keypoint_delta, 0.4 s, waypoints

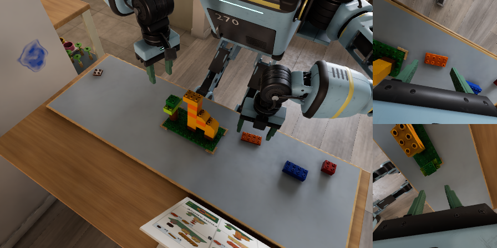R -72 473 503, 0 100 0, -76 0 -65, 48. L 216 602 386, 0 100 -1, 94 0 -33, 80. Base. Camera 660, 1 82 57, 100 -1 0

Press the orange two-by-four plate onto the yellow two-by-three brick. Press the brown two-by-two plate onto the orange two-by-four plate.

R380542585511500483490500519 L500500500500500499500500499
